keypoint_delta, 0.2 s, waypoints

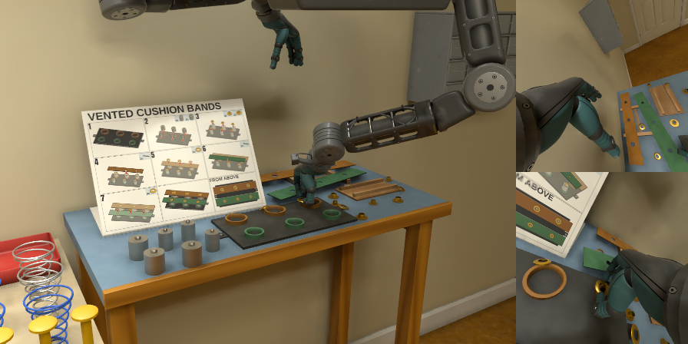R 120 486 1237, -1 100 4, -26 -5 96, 15, tips 17 24 106, 18 66 108, 6 43 71, -10 40 63. L 79 146 1414, 0 100 -1, -64 0 -76, 96, tips 15 12 123, 21 -106 124, 4 -106 125, -13 -107 122. Base. Camera 500, 0 31 95, 100 0 0

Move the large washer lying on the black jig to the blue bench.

R501500499500500505502500497t500500501i500499499m500500500r500500500 L500500500 B500500500
